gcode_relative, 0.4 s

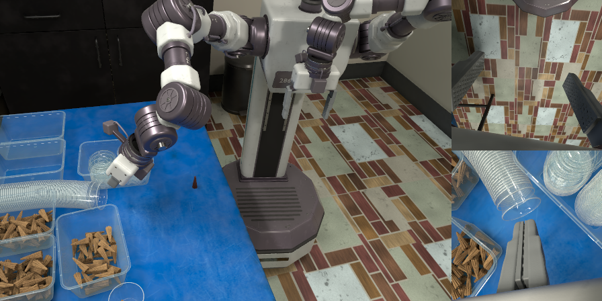R 508 -537 75, -17 -49 -86, -91 41 -5, 0. L 307 -39 138, 0 0 -100, 0 100 0, 104. Camera 1132 -381 723, -75 12 -65, 9 99 8

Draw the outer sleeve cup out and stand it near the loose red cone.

T1 G91 G1 X-2.1 Y-6.7 Z-1.5 A5.8 B-4.1 C-14.5 S0.3
T2 G91 G1 X-0.1 Y0.4 Z0.1
